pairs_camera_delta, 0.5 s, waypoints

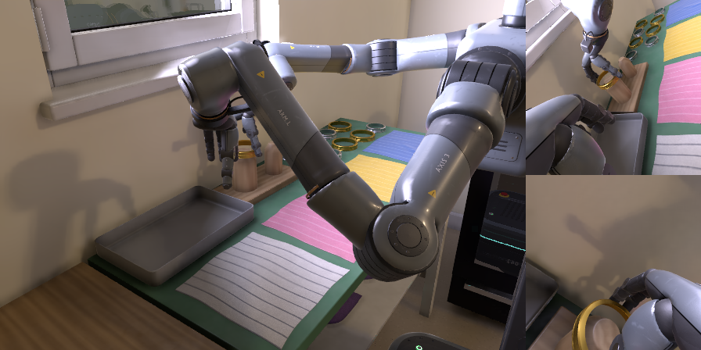R -51 -76 1138, 2 89 45, -74 -29 60, 85, tips 17 -5 124, 28 96 125, 6 96 124, -13 42 57. L -66 -14 821, 3 90 44, 5 43 -90, 96, tips 17 13 122, 29 -106 123, 6 -107 125, -18 -107 121. Base. Camera 1344, -3 -90 -43

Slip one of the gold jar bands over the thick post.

R: position x=+1 y=+12 z=+5 grip=-15 thumb thumb_x=+0 thumb_y=+9 thumb_z=+2 index index_x=+0 index_y=-6 index_z=+1 middle middle_x=+0 middle_y=-5 middle_z=+0 ring ring_x=+0 ring_y=-1 ring_z=+0 | L: position x=+0 y=+0 z=+0 | base forward=+0 left=+0 turn_left=+0.0
